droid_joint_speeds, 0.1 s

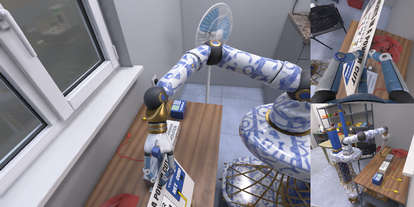R joints 17 73 88 90 132 -54 -106, 469 401 266, -17 64 -75, 96 -8 -28, 1, tips 0 -7 145, 5 7 142, -6 7 142. Torso joints 542. Base. Camera 331 585 771, 36 -67 -65, -93 -34 -16

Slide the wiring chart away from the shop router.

[-0.13, 0.01, -0.02, -0.11, -0.02, 0.00, 0.02, 0.89, 0.000, 0.000, 0.000, 0.000, 0.000, 0.000, 0.000, 0.000, 0.000, 0.000, 0.000, 0.000, 0.00]
